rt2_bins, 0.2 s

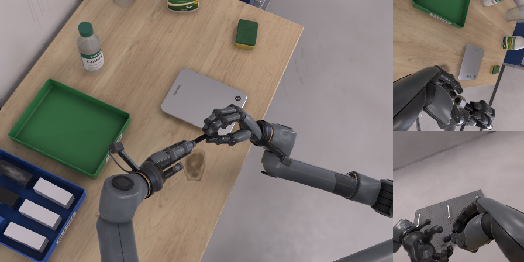R 490 188 252, -8 100 2, 54 2 84, 7, tips 17 37 123, 25 61 124, 6 61 124, -14 43 57. L 480 255 253, 23 -97 0, -35 -8 93, 35, tips 17 -21 124, 26 -72 124, 6 -73 125, -13 -40 66. Camera 88 456 1223, 39 -22 -89, -35 -93 8

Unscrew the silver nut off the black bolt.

0 127 128 129 130 124 127 254 128 128 128 128 128 128 128 128 128 128 128 128 128 128 128 127 130 128 185 128 123 128 127 133 128 128 133 128 128 128 128
